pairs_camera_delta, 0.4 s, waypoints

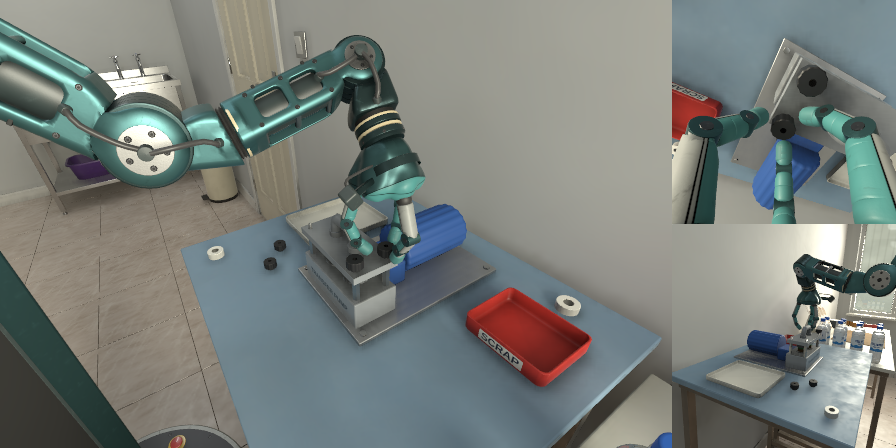R 73 31 508, 7 85 52, -45 -44 78, 37, tips 0 -26 153, 23 13 153, -23 14 153. Base. Camera 435, -6 -85 -52

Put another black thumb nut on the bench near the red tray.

position x=+0 y=+0 z=+0 rotation rx=+0.0 ry=+0.0 rz=-0.1 grip=-11 thumb thumb_x=+0 thumb_y=+5 thumb_z=+0 index index_x=-5 index_y=-3 index_z=+0 middle middle_x=+5 middle_y=-3 middle_z=+0
